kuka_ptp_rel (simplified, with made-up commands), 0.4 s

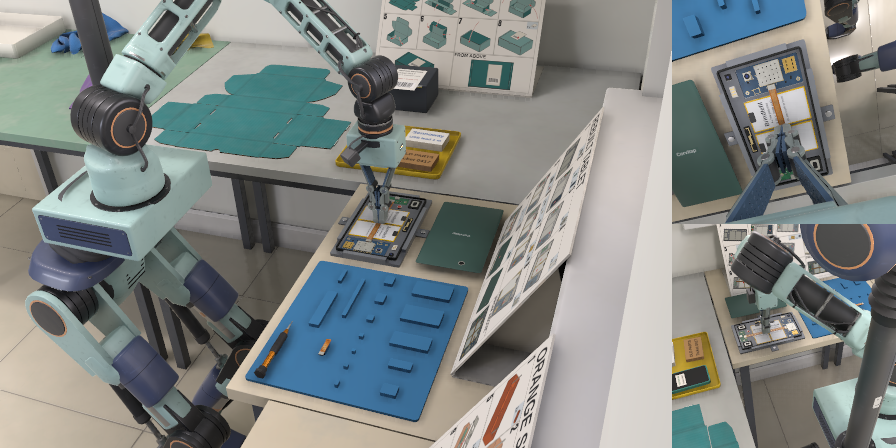R joints -70 51 -62 110 56 56 71, 452 192 811, 0 0 -100, -100 0 0, 0. Torso joints 283. Base. Camera 889 -959 1642, -35 75 -57, 93 37 -8

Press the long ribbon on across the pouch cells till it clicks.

PTP_REL {A1 -0.24, A2 -1.77, A3 -1.29, A4 0.89, A5 -1.20, A6 0.38, A7 -0.45}
GRIP(12.0)
